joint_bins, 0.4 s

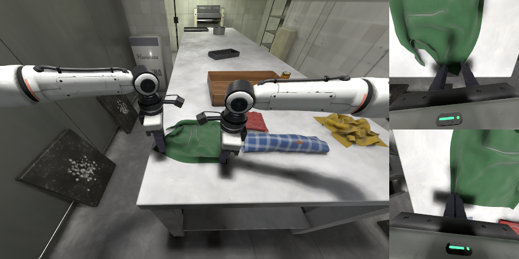R joints 98 31 -101 108 94 -82 -6, 415 -103 13, 0 0 -100, 99 -14 0, 2. L joints 101 30 -104 95 99 -81 -18, 476 128 24, 0 0 -100, -99 -16 0, 43. Torso joints 397. Base. Head 0 45. Camera 151 0 428, 71 0 -71, 0 -100 0

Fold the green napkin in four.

128 128 128 128 128 128 128 0 125 130 132 125 126 125 73 85 128 128 128 128 128 128
